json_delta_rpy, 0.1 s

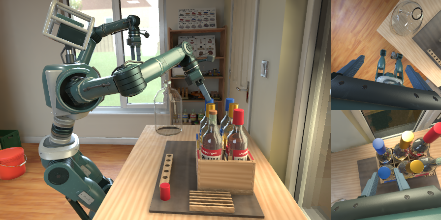R 528 -403 315, 41 -23 -88, -48 -88 0, 42. L 389 151 460, 0 0 -100, 0 -100 0, 110. Base. Camera 30 -1167 509, 36 89 -26, 92 -38 -3

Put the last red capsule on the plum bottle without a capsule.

{"right": {"position": {"x": -18.5, "y": -10.4, "z": 6.8}, "rotation": {"roll": 0.0, "pitch": -0.1, "yaw": -0.9}}}
